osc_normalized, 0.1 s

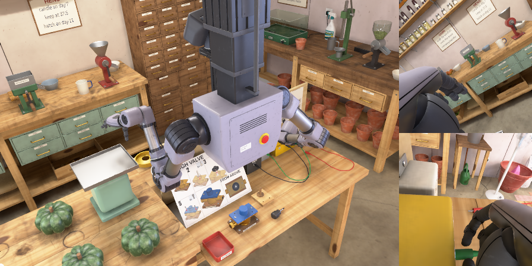R 288 -662 826, 38 -7 -92, -42 -90 -11, 5, tips 10 33 107, 22 62 110, 5 44 64, -12 43 56, -28 40 52. L 518 315 1221, 35 7 -93, -91 -22 -36, 96, tips 15 12 123, 26 -105 124, 5 -106 125, -16 -106 122, -40 -102 103. Base. Camera -861 670 2066, 72 -42 -55, -54 -84 -8

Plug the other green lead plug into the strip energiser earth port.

[-0.023, -0.001, -0.003, -0.001, -0.005, -0.012, 0.78, 0.006, 0.014, 0.001, -0.004, -0.011, 0.001, 0.000, -0.002, 0.015, 0.000, 0.000, 0.000, 0.000, 0.000, 0.000, 0.000, 0.000, 0.000, 0.000, 0.000, 0.000, -1.00, 0.000, 0.000, 0.000, 0.000, 0.000, 0.000, 0.000, 0.000, 0.000, 0.000, 0.000, 0.000, 0.000, 0.000, 0.000, 0.000, 0.000, 0.000]
